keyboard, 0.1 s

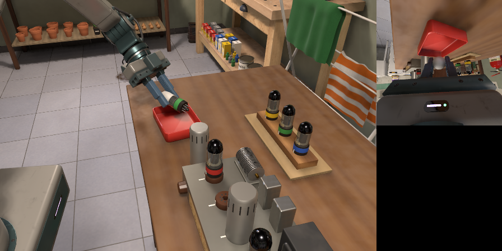R -58 413 693, 57 68 -47, 64 0 77, 27. Base. Camera 1345, -1 58 81, 100 2 0

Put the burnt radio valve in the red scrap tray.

> x26
